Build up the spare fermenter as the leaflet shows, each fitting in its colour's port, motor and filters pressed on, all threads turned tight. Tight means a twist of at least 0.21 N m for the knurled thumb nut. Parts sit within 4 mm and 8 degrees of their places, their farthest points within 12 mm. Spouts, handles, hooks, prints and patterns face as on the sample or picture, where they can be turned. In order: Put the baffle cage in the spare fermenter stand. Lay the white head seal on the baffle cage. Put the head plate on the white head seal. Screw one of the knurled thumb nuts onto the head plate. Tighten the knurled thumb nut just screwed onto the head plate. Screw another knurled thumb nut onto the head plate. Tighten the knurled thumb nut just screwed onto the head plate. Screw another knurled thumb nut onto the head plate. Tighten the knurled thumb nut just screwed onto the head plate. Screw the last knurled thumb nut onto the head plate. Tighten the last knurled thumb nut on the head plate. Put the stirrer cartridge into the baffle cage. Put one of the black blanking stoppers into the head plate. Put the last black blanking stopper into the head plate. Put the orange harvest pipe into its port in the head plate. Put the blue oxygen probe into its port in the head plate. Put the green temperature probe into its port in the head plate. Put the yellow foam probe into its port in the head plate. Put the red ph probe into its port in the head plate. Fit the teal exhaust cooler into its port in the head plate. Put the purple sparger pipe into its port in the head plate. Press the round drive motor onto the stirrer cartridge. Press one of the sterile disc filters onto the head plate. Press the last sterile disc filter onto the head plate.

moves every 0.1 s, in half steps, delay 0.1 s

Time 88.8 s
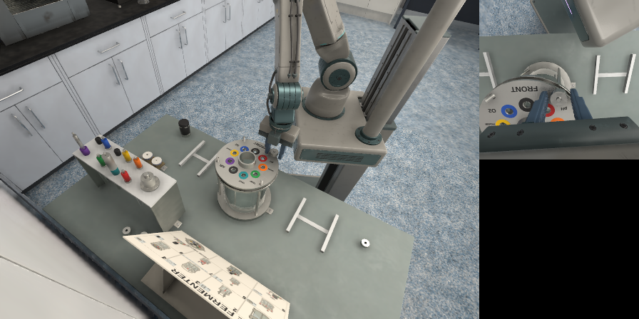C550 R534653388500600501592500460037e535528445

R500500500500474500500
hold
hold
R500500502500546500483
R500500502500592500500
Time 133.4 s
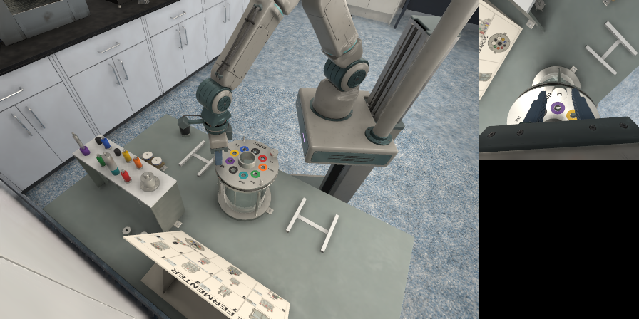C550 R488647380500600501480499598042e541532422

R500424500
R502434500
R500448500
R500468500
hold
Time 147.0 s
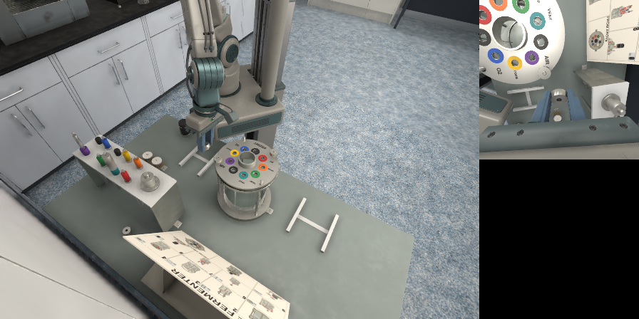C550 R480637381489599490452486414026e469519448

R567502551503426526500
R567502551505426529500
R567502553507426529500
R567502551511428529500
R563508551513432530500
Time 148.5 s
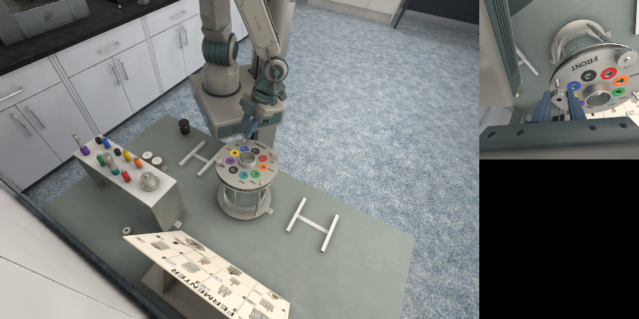C550 R507645402466591477557501418026e484519441

R498506502
R496508502
R498510500502500500500
R498510500
R498510500
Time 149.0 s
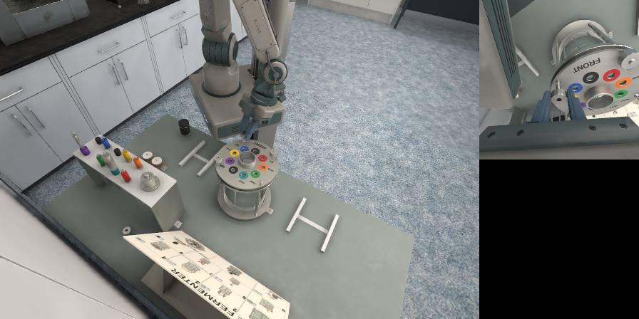C550 R507646402465591478557502418026e484520440

R500510502
R500500502
hold
hold
hold
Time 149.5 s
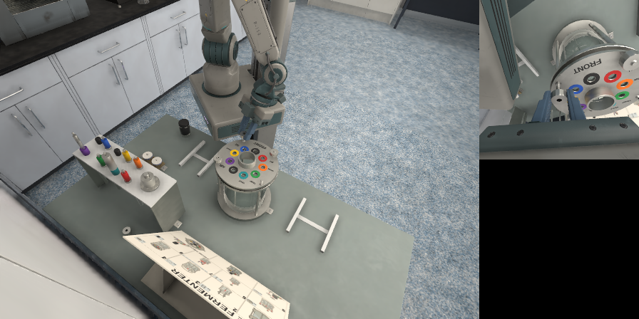C550 R507647402465591478557502418025e484521438

R500498500
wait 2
R502502502
R504504502
R500504502
R498502502
R496500502
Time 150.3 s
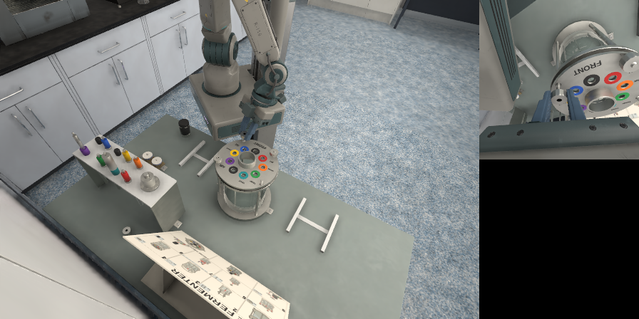C550 R507648403465591478557502418025e484521438

R494498499
R494498497
R494498495
R497498494
R501498494
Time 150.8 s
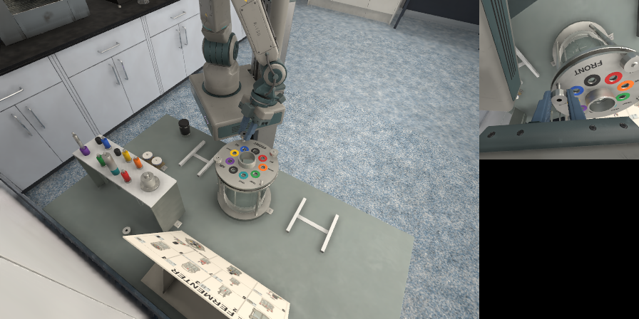C550 R507648403466592478557502418025e484521438

hold
R502500496
R502500498
R502500500
R498500500
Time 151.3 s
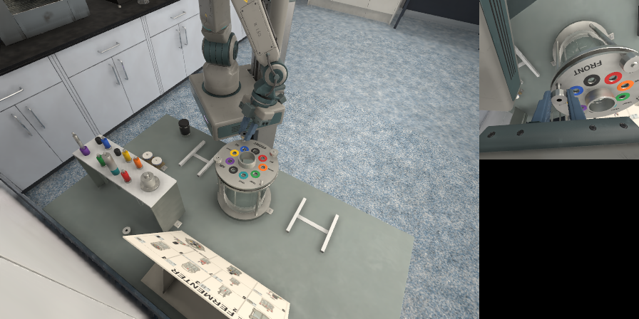C550 R507648402465591478557502418025e484521437

hold
R496498498
hold
hold
R498500498
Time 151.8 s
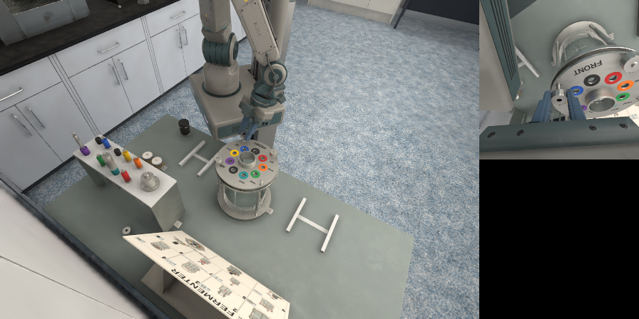C550 R507648403466591478557502418025e484521438

R500502500
R500506500
R500510500
R500510500
R500510500
R500510500
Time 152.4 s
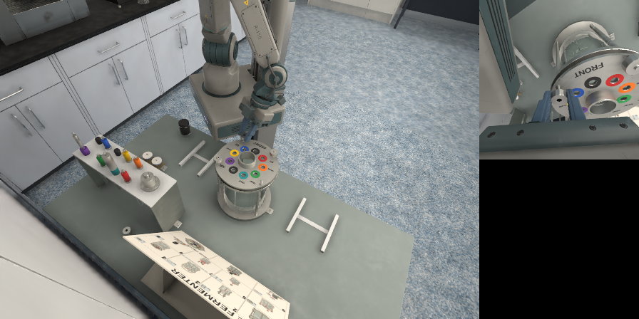C550 R507649403465591478557502418025e484522436

R500512500
R500512500
R500500500
hold
hold
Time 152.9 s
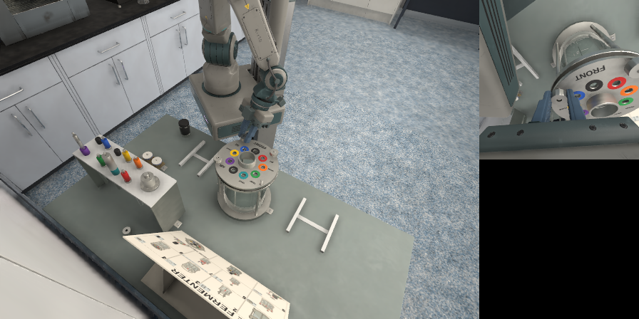C550 R507651403465591478557502418025e484523434

hold
hold
hold
R500500500500500500512
hold
hold
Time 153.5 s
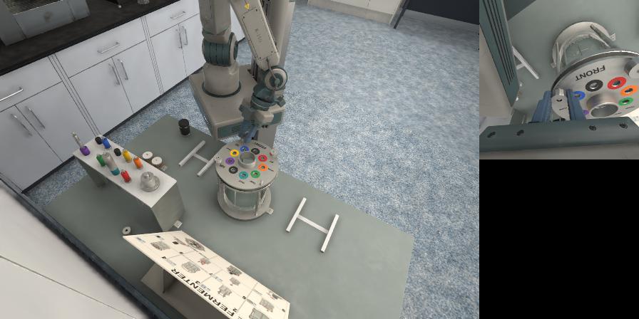C550 R507651403465591478557502418037e484523434

hold
R500500500500494498500
R500500500507464491500
R502500498516438486500
R502500498522422484500
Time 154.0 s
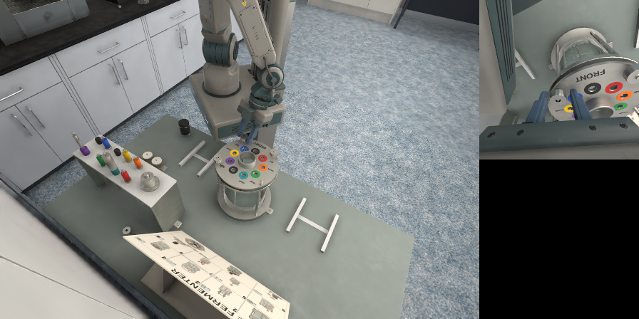C550 R507651403473593476570502428037e483522436

R502502496526414487500
R500502500527410491500
R500502502527410493500
R500500502528408497500e391552452
R500500500526408503500
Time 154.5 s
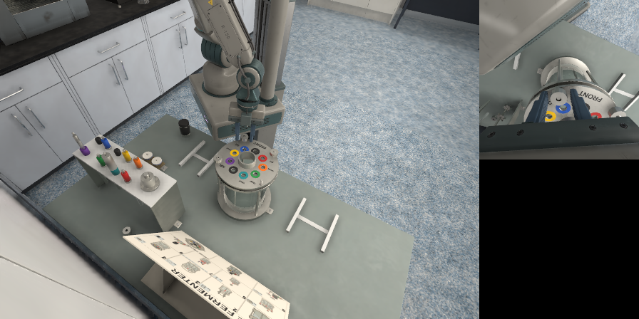C550 R508651403497599489600503498037e466523438

R500500500518408504500
R502502502506408503500
R500500502500408500500
R500500502500412500500
R500500500500422500500
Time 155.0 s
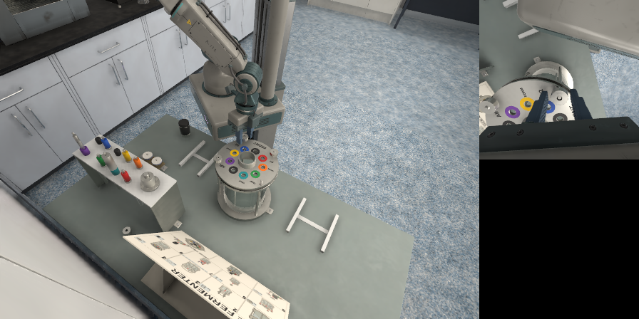C550 R508651403499600498568502573037e446536428

R500500500500432500500
R500500500500442500500e454554475
R500500500500464500500e458552475
hold
hold
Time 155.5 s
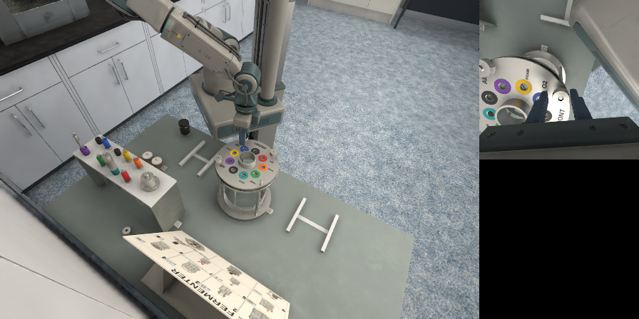C550 R508651403500600499526501597037e436547423

hold
R498502502502544502483
R498502504504588502500
R498500500502608502500
R498500500500610500500
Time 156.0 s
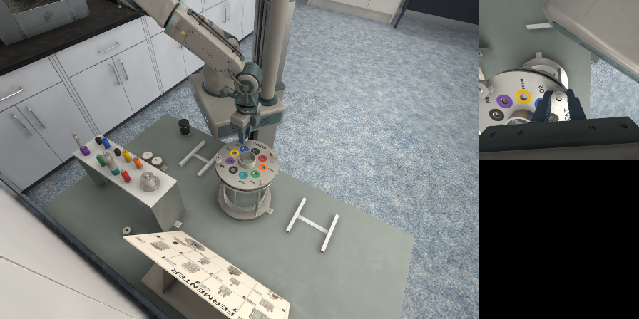C550 R508652403499600500561501579026e439544424

R498500500500610500493
R498500500500610500504
R500500502500608500500
R500500502500608500500
R500500502500608500500
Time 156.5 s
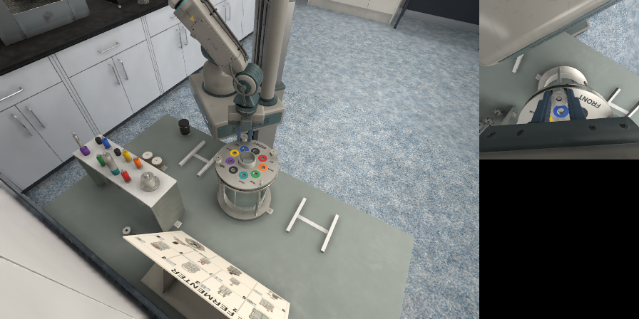C550 R508652403499600501600501492025e451532430

R500500502500608500500
R500500500500608500500
R500500500500610500500
R500500500500608500500
R502500500500608500500
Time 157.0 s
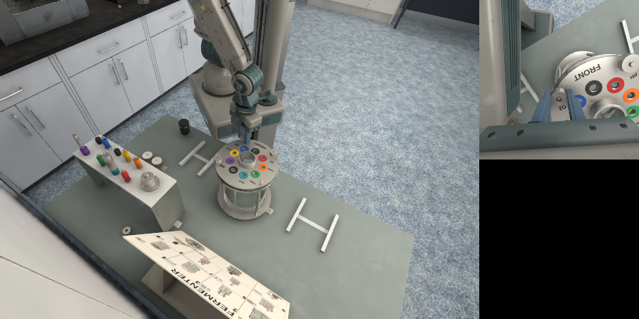C550 R508652403499600501548501413025e464524436

R502500500500608500500
R502500500500608500500
R502500498500608500500
R502500498500608500500
R502500498500608500500
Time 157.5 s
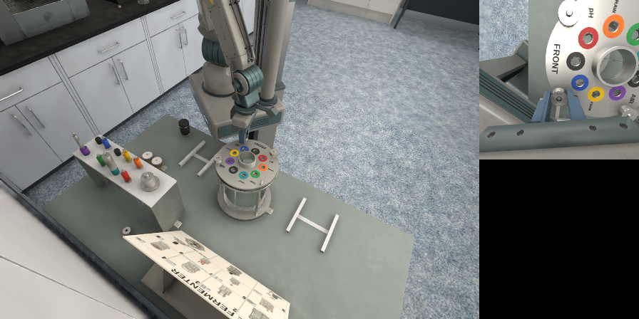C550 R508652404500600501454501411025e475520440

R502500498500608500500
R502500498500608500500
R500500498500608500500
R500500496500610500500
R500500496500610500500
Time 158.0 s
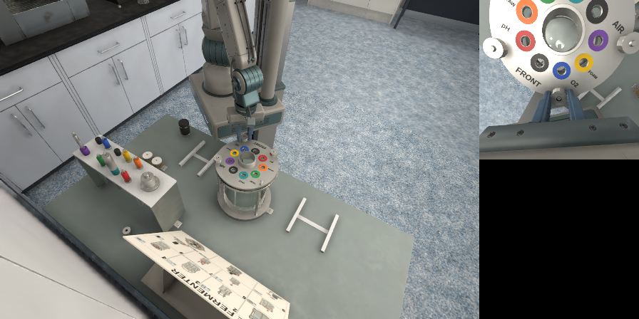C550 R508652404500600501401500489025e483519443

R500500496500608500500
R500500496500608500500
R500500496500608500500
R498500498500608500500
R498500498500608500500
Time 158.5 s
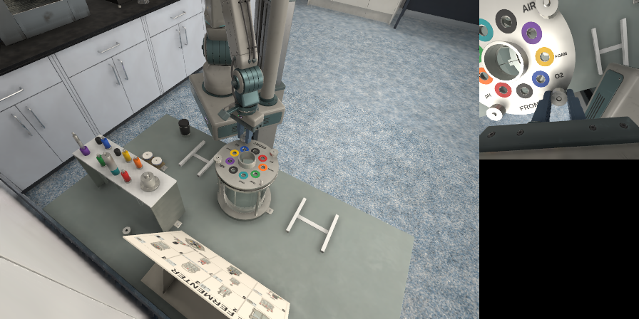C550 R508652404500600500435500576025e488518444

R498500498500594500500
R498500498500520500500
R498500498500438500512
R498500498500394500500
R498500498500384500500
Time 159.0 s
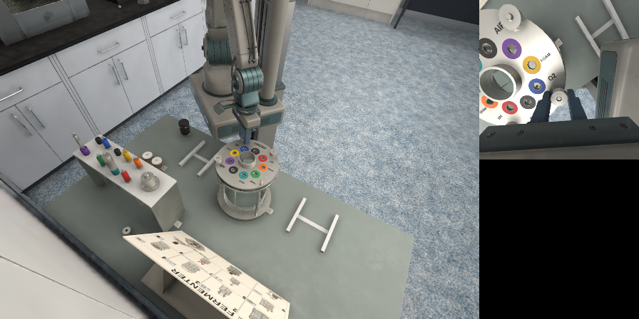C550 R508652403500600500451500587038e490518445

R500500502500384500500
R500500502500384500500
R500502502500386500500
R500502500500386500500
R500500500500386500500
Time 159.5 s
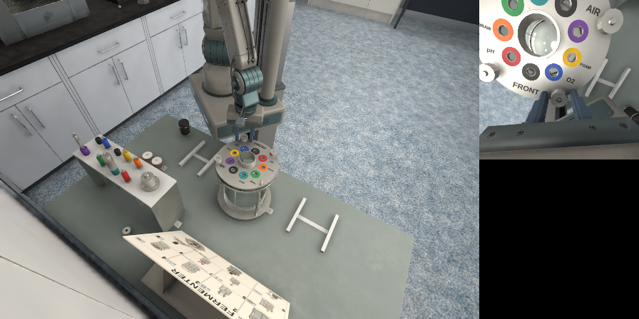C550 R508652403500600501400500501037e485518443

R500498500500386500500e467508490
R500500502500386500500
R498500500500386500500
R500500500500386500500
R500500500500388500500
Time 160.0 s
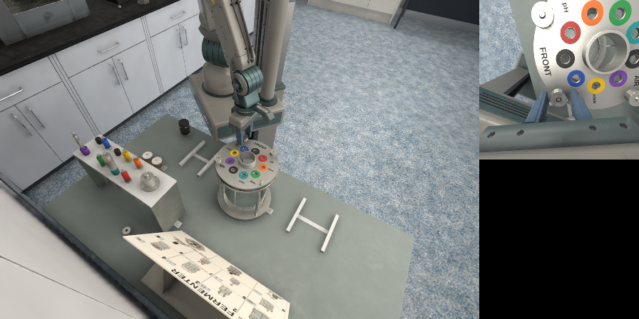C550 R508652403500600501448501415037e477520441

R500500500500388500500
R500500502500386500500
R500500500500386500500
R498500500500386500500
R500500500500386500500
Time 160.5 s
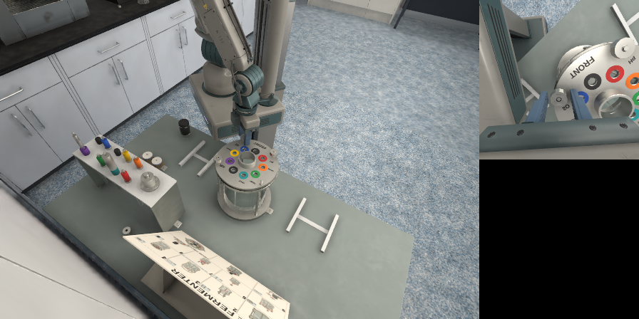C550 R508652403499600502546502411037e467524436

R500500502500386500500
R500500500500388500500
R500500500500388500500
R500500500500388500500
R500500500500386500500
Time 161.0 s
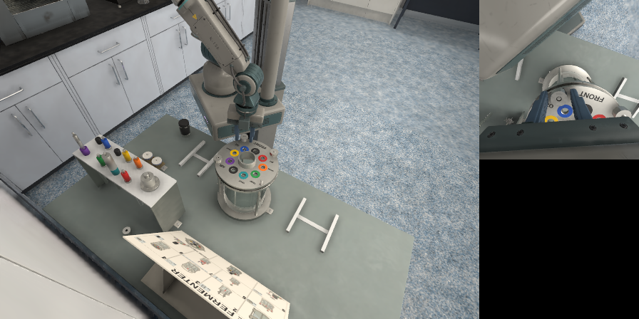C550 R508652403498600501600502494037e454531431

R500500500500386500500
R500500500500386500500
R500500502500386500500
R500502502500394500500
R500502500500432500500
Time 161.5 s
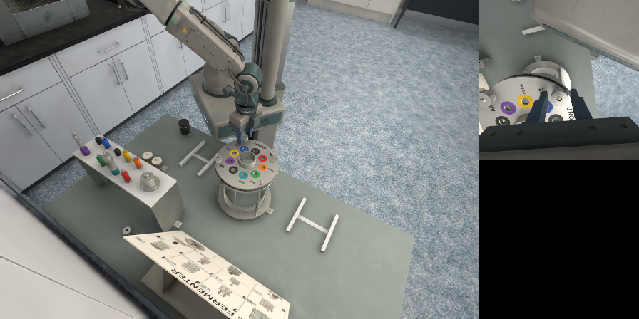C550 R508652403498600500557501582037e441542425

R500500500
hold
hold
R500500500502546498483
R500500500502592498500
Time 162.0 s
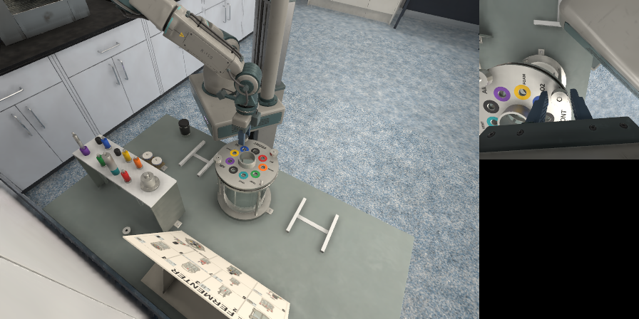C550 R508652403499600500541501591037e438546423

R500500500500614500500
R498500500500616500500e544456523
R498500500500614500492
R498500500500614500500
R498500500500614502500
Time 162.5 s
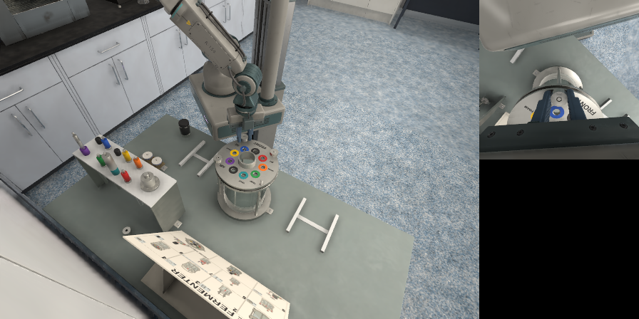C550 R508652403500600501599500514026e447536428

R500500500500614502504
R500500500500614502500
R500500500500614500500
R500500500500614500500
R500500500500614500500
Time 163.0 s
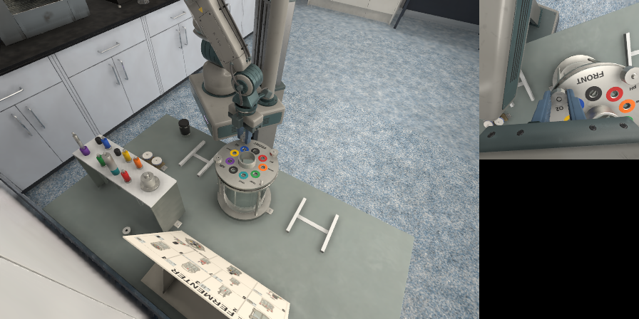C550 R508652403499600501562501422025e462526435

R500500500500614500500
R500500500502614500500
R500500500500614500500
R500500500500614500500
R500500498500614500500
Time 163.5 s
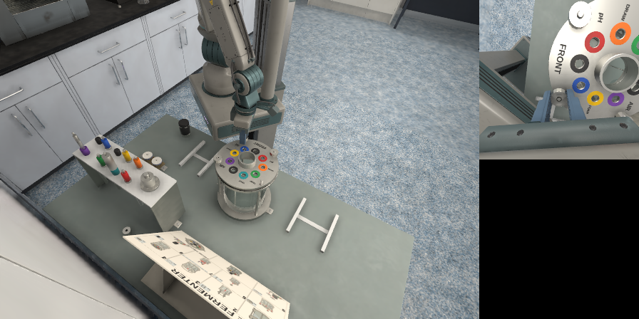C550 R508652403499600501464500407025e474521439

R500498498500608500500
R500498498500582500500
R500498498500556500500
R500498498500540500500
R500498498500536500500
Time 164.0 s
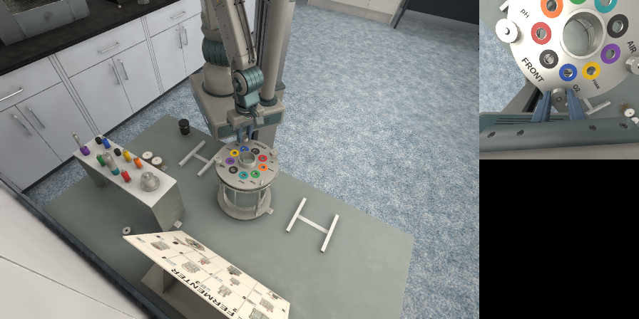C550 R508652404499600501410500457025e481519442

R500498498500536500500
R500498498500542500500
R500498498500568500500
R500498498500596500500
R500498498500610500500
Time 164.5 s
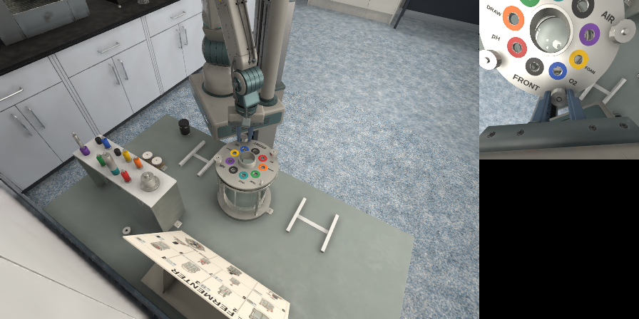C550 R508652404499600501400499504025e484519443

R498498498500614500500
R498498498500614500500
R498498498500614500500
R498498498498614500500
R498498498498598500500
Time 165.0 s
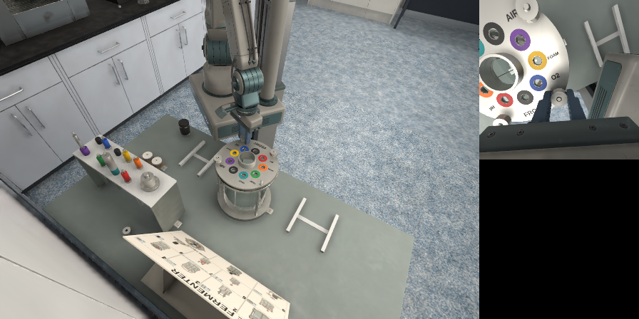C550 R508652403500600501451499587025e489518444

R498498498500522500500
R498498498500440500512
R498498498498394500500
R498500498500384500500
R500500502500384500500
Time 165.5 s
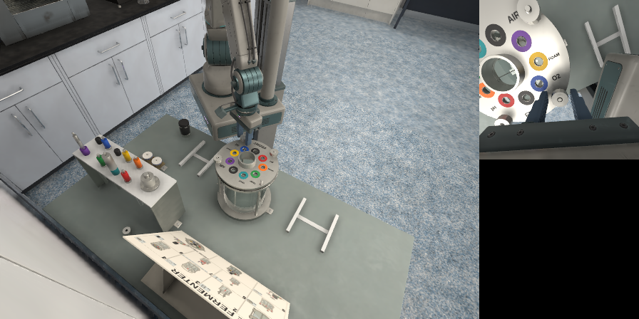C550 R508652403500600500434500575037e489518444

R500500502500384500500
R500500502500386500500
R500502502500386500500
R500500500500386500500
R498500500500386500500
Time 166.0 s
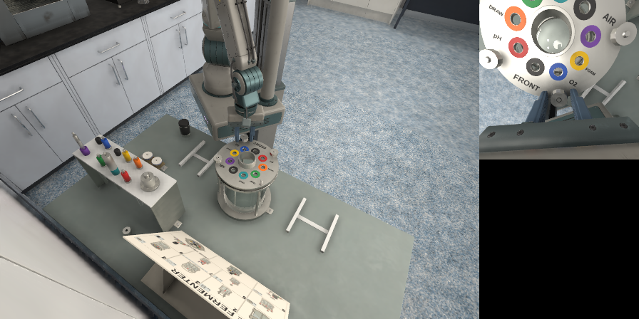C550 R508652403500600501402500482037e483519443

R500500500500386500500
R500500500500386500500
R500500500500386502500e463510488
R500500502500388500500
R500500500500388500500
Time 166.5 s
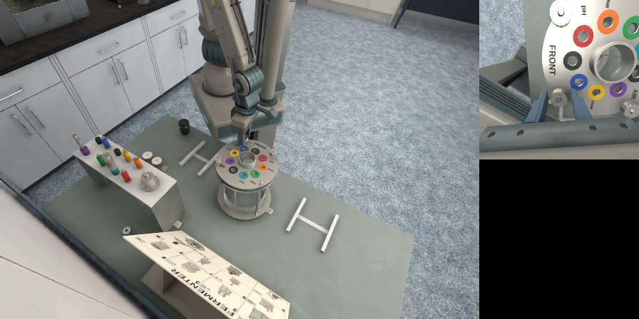C550 R508652403499600501465501406037e476521440

R500500500500386500500
R500500500500386500500
R498500500500386500500
R500500500500386500500
R500500502500388500500
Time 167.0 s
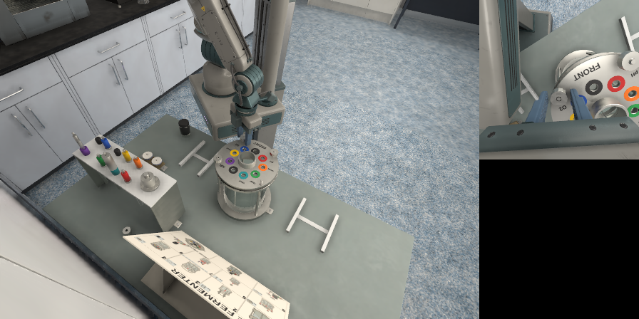C550 R508652403499600501563501422037e464525435

R500500500500388500500
R500500500500386500500
R500500500500386500500
R500500500500388500500
R500500502500388500500
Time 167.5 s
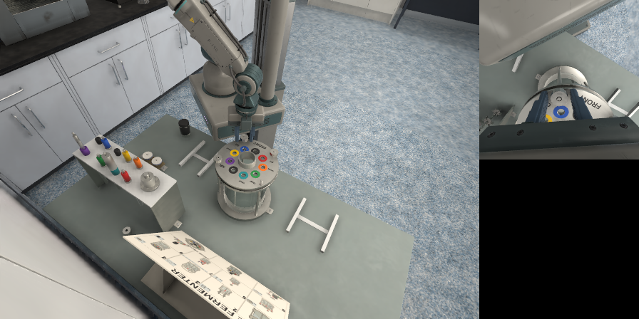C550 R508652403499600501599501513037e451533429

R500500502500386500500
R500500500500386500500
R500500500500394500500
R500500500500432500500
hold
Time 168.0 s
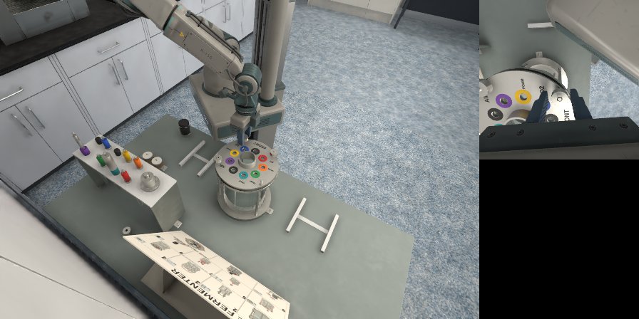C550 R508652403499600500544500590037e438545424

R500500500500496500500
hold
hold
R500500502502546500483
R500500502502592500500
